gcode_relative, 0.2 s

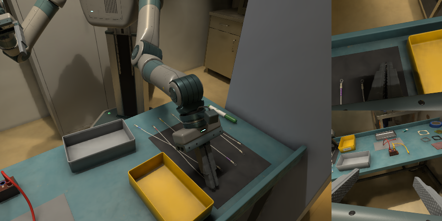R 645 -125 226, 64 57 -51, 54 -81 -23, 128. L 805 613 17, 35 39 -85, 75 -66 0, 3. Camera 1178 566 505, -79 -18 -58, -23 97 2

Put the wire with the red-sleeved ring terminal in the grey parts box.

T2 G91 G1 X-3.1 Y-4.2 Z16.0 A0.0 B0.0 C0.0 S0.0
